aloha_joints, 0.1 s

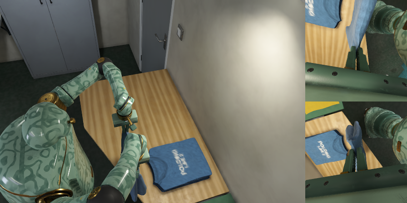R joints 149 20 -133 119 154 -68 172, 346 -107 423, -1 1 -100, -100 0 1, 6. L joints 106 32 -85 118 145 -116 37, 348 98 419, -1 0 -100, -100 -1 1, 5. Torso joints 467. Base. Camera 255 -511 1381, 22 60 -77, 96 -28 5
[1.842, 0.562, -1.486, 2.065, 2.525, -2.032, 0.642, 0.04, 2.597, 0.351, -2.328, 2.080, 2.689, -1.182, 3.008, 0.05, 0.467, 0.000, 0.000, 0.000]

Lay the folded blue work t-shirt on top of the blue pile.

[1.895, 0.561, -1.531, 2.065, 2.524, -1.980, 0.603, 0.00, 2.608, 0.349, -2.331, 2.082, 2.697, -1.181, 3.005, 0.04, 0.458, 0.000, 0.000, 0.000]
